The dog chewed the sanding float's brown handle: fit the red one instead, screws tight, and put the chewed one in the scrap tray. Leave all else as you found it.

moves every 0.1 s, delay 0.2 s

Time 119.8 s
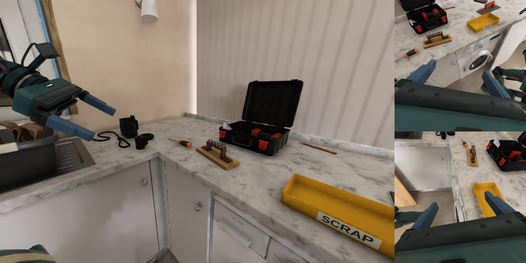C517 R569536282458556571572473564110e627567218 L444522330577559525512525404110e376541268 E528517

hold
R500499500 L500499500
R500495500e500495500 L500495500e500495500
R500489500e500489500 L500490500e500489500
R500484500e500484499 L500485500e500484499
R500481500e500481500 L500481500e500480500
R500477500e500478502 L500476500e501479503
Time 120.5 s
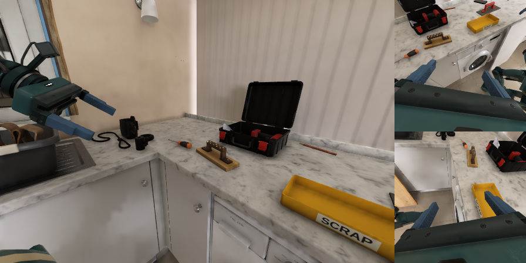C517 R569535282458556571572473564110e627566218 L444522330577559525512525404110e376541268 E528517

R500474500e500475503 L500474500e501479505
R500475500e500475502 L500475500e501478503
R500478500e500478501 L500478500e500479501
R500480500e500480500 L500479500e500479500
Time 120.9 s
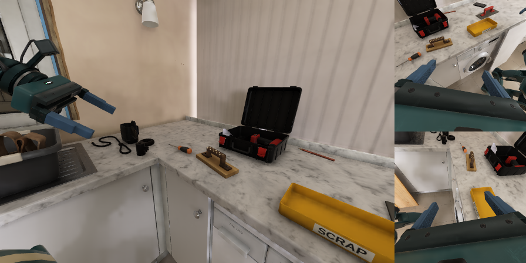C517 R569534282458556571572473564110e628564219 L444520330577559525512525404110e376540269 E528517

R500481500e500481499 L500481500e500480499
R500482500e500482499 L500482500e500481498
R500481500e500481499 L500481500e500481499
R500480500e500480500 L500480500e500480500
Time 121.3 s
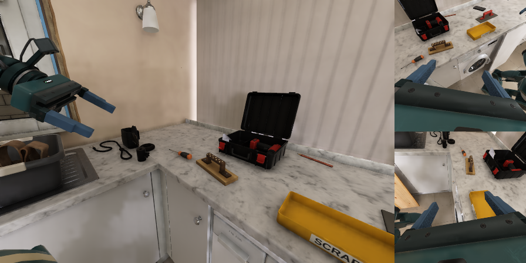C517 R569534282458556571572473564110e628565219 L444520330577559525512525404110e376541269 E528517

R500480500e500480500 L500480500e500479500
R500479500e500480500 L500479500e500480501
R500478500e500478500 L500478500e500479501
R500478500e500478500 L500478500e500478500
